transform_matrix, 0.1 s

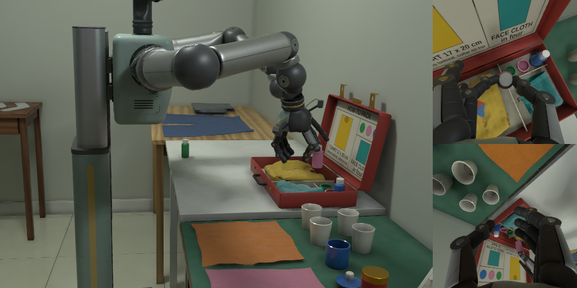R 453 -387 975, 20 21 -96, -70 71 1, 34, tips 0 -27 145, 23 25 147, 0 25 146, -23 25 147. L 633 -119 934, 51 -30 -81, -51 -86 1, 18, tips 0 20 144, 23 -77 145, 0 -15 146, -23 -78 145. Base. Camera -29 -1598 1312, 20 95 -24, 98 -20 3
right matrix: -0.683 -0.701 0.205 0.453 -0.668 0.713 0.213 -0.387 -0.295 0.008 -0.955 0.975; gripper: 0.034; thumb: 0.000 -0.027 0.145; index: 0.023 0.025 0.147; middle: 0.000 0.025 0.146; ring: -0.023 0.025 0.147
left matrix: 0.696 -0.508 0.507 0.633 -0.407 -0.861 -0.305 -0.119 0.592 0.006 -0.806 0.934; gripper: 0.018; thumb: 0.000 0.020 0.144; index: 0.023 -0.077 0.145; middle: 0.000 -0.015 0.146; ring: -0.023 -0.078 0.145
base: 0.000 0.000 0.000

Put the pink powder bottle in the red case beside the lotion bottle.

right matrix: -0.683 -0.701 0.205 0.453 -0.668 0.713 0.213 -0.387 -0.296 0.009 -0.955 0.975; gripper: 0.035; ring: -0.023 0.026 0.147
left matrix: 0.674 -0.553 0.490 0.639 -0.443 -0.833 -0.330 -0.162 0.590 0.005 -0.807 0.927; gripper: 0.002; thumb: 0.000 0.007 0.140; middle: 0.000 0.003 0.139
